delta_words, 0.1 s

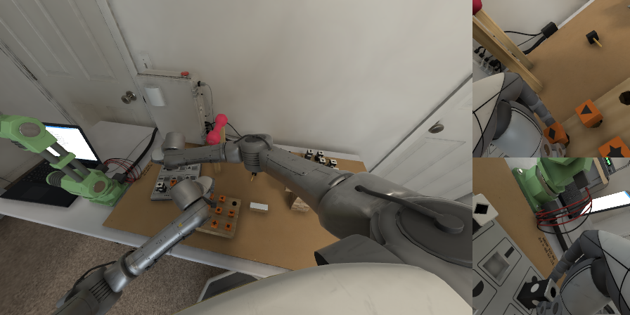R -356 627 521, -2 93 37, -100 0 -4, 14, tips 15 30 134, 16 71 135, 7 49 67, -11 46 60. L -115 635 341, 0 100 0, -22 0 -98, 11, tips 15 -31 134, 17 -69 136, 7 -47 80, -11 -44 71. Base. Head -18 48. Camera 697, 0 74 67, 100 0 0

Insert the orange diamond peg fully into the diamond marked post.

R up 3 open 1t500500500i500500500m500499500r500500500 L up 2 near 1 close 11t500493498i501508497m500500499r500500499
